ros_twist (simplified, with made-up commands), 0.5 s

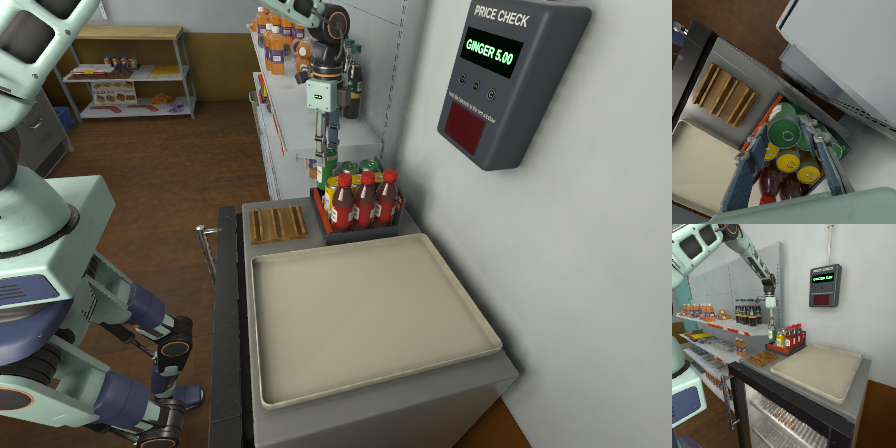R 598 190 162, 3 -2 -100, 63 78 0, 52. Base. Camera 421 -515 536, 22 74 -64, 97 -25 5

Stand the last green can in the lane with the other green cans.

twist: {linear: {x: 0.009, y: -0.002, z: -0.017}, angular: {x: 0.00, y: 0.00, z: 0.00}}
gripper: {position: 0.046}
cmd_vel: {linear: {x: 0.000, y: 0.000}, angular: {z: 0.000}}
